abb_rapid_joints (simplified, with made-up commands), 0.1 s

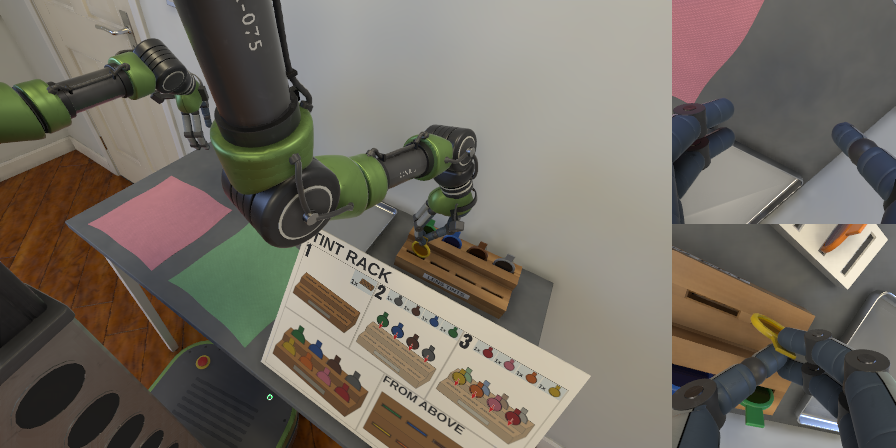R joints 27 3 82 -19 -64 -135, 440 -417 110, -8 20 -98, -39 90 21, 0, tips 0 -6 144, 12 5 146, -12 1 145. L joints -10 -13 103 -31 -50 -132, 474 197 168, 17 0 -99, 89 42 15, 69, tips 0 44 146, 12 -43 147, -12 -43 147. Torso joints 845. Base. Camera -113 -402 661, 65 23 -72, 40 -91 7
T_ROB_R: MoveAbsJ [26.8,2.5,82.0,-19.2,-63.6,-134.8], v10, fine, tool0;
T_ROB_R: g_MoveTo 0.0;
T_ROB_R: Set_thumb [0.0,-6.5,143.9];
T_ROB_R: Set_index [11.5,4.6,145.9];
T_ROB_R: Set_middle [-11.5,1.3,145.0];
T_ROB_L: MoveAbsJ [-10.4,-12.9,103.3,-30.9,-50.1,-131.8], v10, fine, tool0;
T_ROB_L: g_MoveTo 69.5;
T_ROB_L: Set_thumb [0.0,43.6,145.7];
T_ROB_L: Set_index [11.5,-43.0,146.5];
T_ROB_L: Set_middle [-11.5,-43.0,146.5];
Set_torso [845.0];
Set_base [0.0,0.0,0.0];

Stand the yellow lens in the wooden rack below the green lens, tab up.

T_ROB_R: MoveAbsJ [25.4,3.3,80.8,-17.6,-61.6,-138.9], v100, fine, tool0;
T_ROB_R: Set_thumb [0.0,0.3,140.9];
T_ROB_R: Set_index [11.5,-2.8,142.3];
T_ROB_R: Set_middle [-11.5,-3.1,143.0];
T_ROB_L: MoveAbsJ [-10.4,-13.0,103.4,-30.9,-50.1,-131.8], v10, fine, tool0;
T_ROB_L: g_MoveTo 69.7;
T_ROB_L: Set_thumb [0.0,43.9,145.7];
T_ROB_L: Set_index [11.5,-43.3,146.8];
T_ROB_L: Set_middle [-11.5,-43.3,146.8];
Set_base [0.1,0.0,0.0];
